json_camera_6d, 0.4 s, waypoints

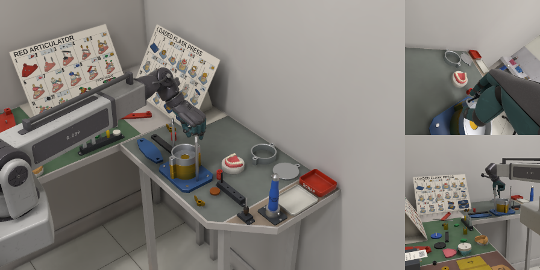R -25 0 1839, 1 81 58, 93 21 -31, 12, tips 15 25 122, 16 69 123, 6 36 87, -9 32 78, -18 32 70. Base. Camera 2029, -1 -82 -57
{"arm": {"position": [-0.025, 0.000, 1.839], "rotation": [0.376, -0.543, 0.751, 0.926, 0.208, -0.314], "gripper": 0.012, "thumb": [0.015, 0.025, 0.122], "index": [0.016, 0.069, 0.123], "middle": [0.006, 0.036, 0.087], "ring": [-0.009, 0.032, 0.078], "little": [-0.018, 0.032, 0.070]}, "base": [0.000, 0.000, 0.000]}

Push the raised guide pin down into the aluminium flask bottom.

{"arm": {"position": [-0.025, 0.006, 1.843], "rotation": [0.376, -0.543, 0.751, 0.926, 0.209, -0.313], "gripper": 0.013, "thumb": [0.016, 0.026, 0.122], "index": [0.016, 0.070, 0.123], "middle": [0.006, 0.036, 0.087], "ring": [-0.009, 0.032, 0.078], "little": [-0.018, 0.032, 0.071]}, "base": [0.000, 0.000, 0.000]}
